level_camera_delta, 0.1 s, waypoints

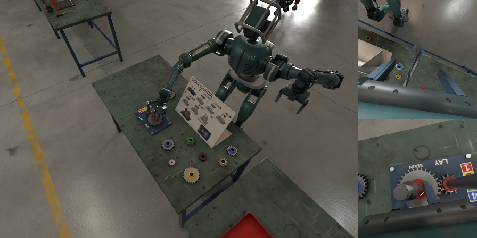R -181 1160 886, -39 86 -31, -63 -1 77, 34. L 579 835 717, 0 100 1, 73 1 -68, 110. Base. Camera 1213, -1 80 60, 100 1 0

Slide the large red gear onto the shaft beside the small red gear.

R500499500500499500511 L501500501499500500500 B500500500
